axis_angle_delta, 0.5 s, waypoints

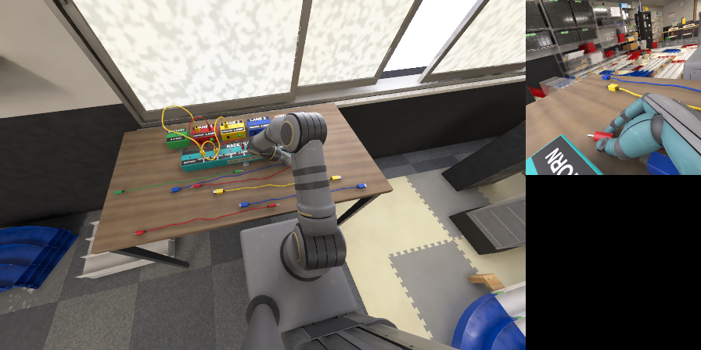R 431 -122 10, 31 -79 -53, -93 -36 0, 2, tips 14 29 105, 14 51 107, 5 36 62. Base. Camera 7 144 625, 52 -11 -85, -21 -98 0

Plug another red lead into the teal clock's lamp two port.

position: 0.0 0.0 2.2; rotation: 0.87 -0.25 0.43 0.2; gripper: 0.0; thumb: 0.0 1.7 -0.6; index: 0.2 -1.7 -0.7; middle: 0.1 0.0 -0.5
base: 0.0 0.0 0.0
